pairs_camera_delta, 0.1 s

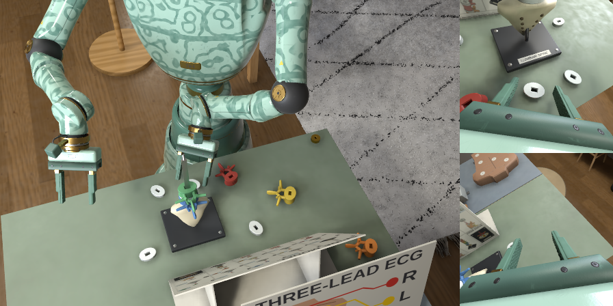R -360 106 1177, -3 97 22, -100 -3 2, 61. L -109 73 1433, -19 97 18, -96 -22 19, 70. Base. Camera 1218, 0 -60 -80

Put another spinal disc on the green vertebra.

R: position x=+0 y=+0 z=+0 | L: position x=+1 y=+6 z=+9 rotation rx=+0.1 ry=+0.0 rz=+0.0 | base forward=+0 left=+0 turn_left=+0.0
